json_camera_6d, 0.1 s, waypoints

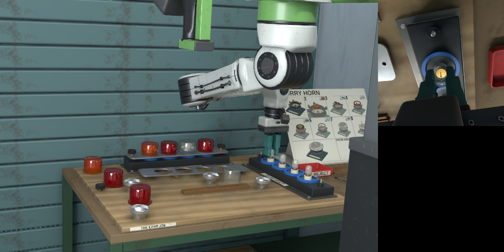R 282 89 1815, -5 98 19, 90 -4 42, 18. Base. Camera 511, 5 -98 -20
{"arm": {"position": [0.282, 0.089, 1.815], "rotation": [-0.424, -0.193, 0.885, 0.905, -0.041, 0.424], "gripper": 0.018}, "base": [0.000, 0.000, 0.000]}

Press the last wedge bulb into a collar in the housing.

{"arm": {"position": [0.282, 0.098, 1.816], "rotation": [-0.424, -0.194, 0.885, 0.904, -0.042, 0.425], "gripper": 0.009}, "base": [0.001, 0.000, 0.000]}
